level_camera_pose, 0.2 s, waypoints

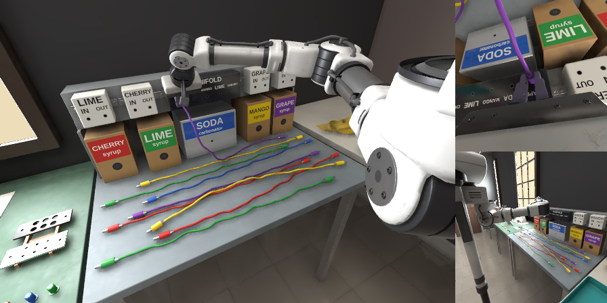R -172 236 700, -26 77 58, -91 0 -41, 14. Base. Camera 499, -3 54 84, 100 5 0
R457559425474577558409500459014 B500500500

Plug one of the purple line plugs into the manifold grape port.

R455559428473577558409500458000
